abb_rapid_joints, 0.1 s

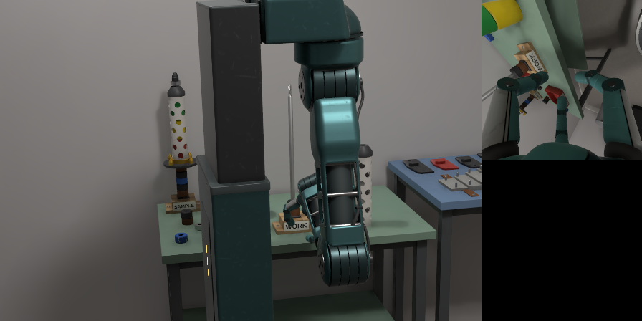R joints -87 -25 137 -27 -49 -116, 110 329 73, -14 63 -76, -77 -56 -32, 51, tips 0 -34 153, 29 17 152, -29 17 152. Torso joints 572. Base. Camera -316 -1360 721, 15 95 -26, 98 -17 -4
MoveAbsJ [-86.8,-24.6,136.6,-26.5,-49.0,-116.2], vmax, fine, tool0;
g_MoveTo 50.9;
Set_thumb [0.0,-33.9,152.6];
Set_index [29.1,16.8,152.4];
Set_middle [-29.2,16.9,152.2];
Set_torso [571.6];
Set_base [0.0,0.0,0.0];

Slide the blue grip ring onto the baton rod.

MoveAbsJ [-86.7,-24.5,136.6,-26.4,-49.0,-116.3], vmax, fine, tool0;
g_MoveTo 51.2;
Set_thumb [0.0,-34.0,152.6];
Set_index [29.0,16.9,152.1];
Set_middle [-29.2,17.0,152.1];
Set_base [50.0,2.9,7.1];
